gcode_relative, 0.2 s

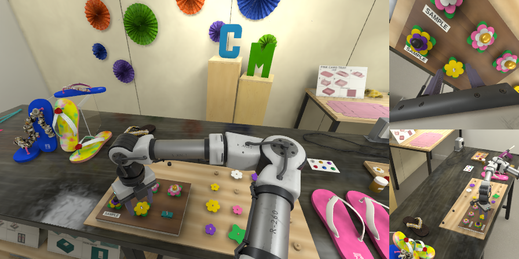R 520 307 59, 0 -1 -100, 88 -48 1, 53. Base. Camera 255 30 554, 80 29 -53, 34 -94 0

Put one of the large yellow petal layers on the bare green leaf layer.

G91 G1 X9.0 Y-25.3 Z19.0 A0.0 B0.0 C-0.5 S44.0
